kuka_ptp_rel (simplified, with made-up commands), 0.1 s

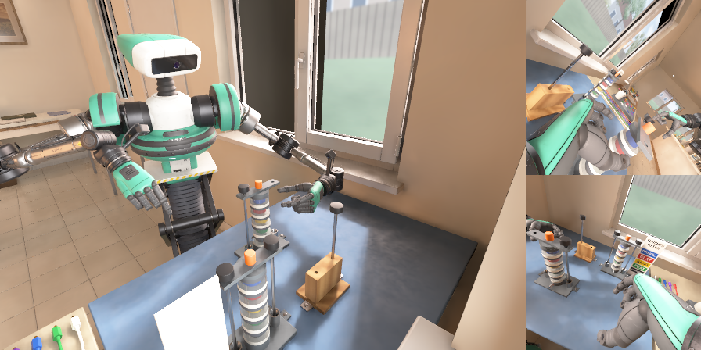R joints 69 65 -58 134 70 -63 54, 416 -87 234, -10 31 -94, 94 34 1, 49, tips 15 3 124, 15 90 125, 6 44 75, -10 40 66, -22 39 59. L joints 14 51 -6 84 139 -72 -2, 461 254 192, -32 -95 -6, -95 32 2, 48, tips 15 -3 125, 15 -90 126, 6 -44 73, -10 -41 63, -21 -39 58. Torso joints 243. Base. Camera 1095 -56 583, -85 33 -41, 38 92 -5

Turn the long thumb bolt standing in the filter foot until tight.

R: PTP_REL {A1 0.01, A2 0.07, A3 0.04, A4 0.07, A5 0.03, A6 0.01, A7 0.01}
L: PTP_REL {A1 1.33, A2 1.56, A3 -0.59, A4 -0.71, A5 1.40, A6 -0.58, A7 0.51}
L: GRIP(48.8)
